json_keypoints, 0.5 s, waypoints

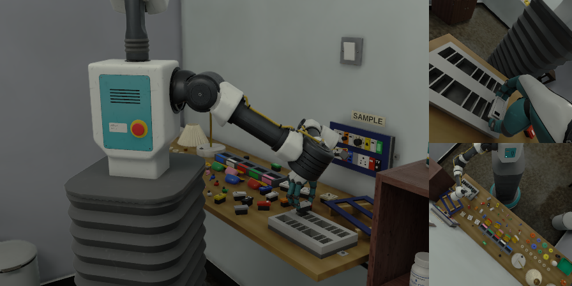R 263 -440 80, 0 0 -100, -73 68 0, 43, tips 15 16 124, 24 74 125, 6 73 125, -11 43 56, -22 42 51. Base. Camera -1187 -515 682, 93 24 -27, 24 -97 -1
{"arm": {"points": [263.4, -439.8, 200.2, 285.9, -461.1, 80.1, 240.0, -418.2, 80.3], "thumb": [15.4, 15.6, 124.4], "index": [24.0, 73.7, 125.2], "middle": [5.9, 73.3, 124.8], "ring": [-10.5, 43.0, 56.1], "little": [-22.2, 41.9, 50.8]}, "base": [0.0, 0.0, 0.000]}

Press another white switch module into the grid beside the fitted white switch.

{"arm": {"points": [261.7, -441.8, 188.2, 279.9, -457.8, 68.3, 244.6, -425.4, 68.2], "thumb": [16.1, 35.2, 121.3], "index": [23.3, 65.2, 123.5], "middle": [5.6, 62.8, 121.3], "ring": [-10.8, 43.3, 56.0], "little": [-21.8, 41.9, 50.7]}, "base": [-0.1, 0.0, 0.000]}
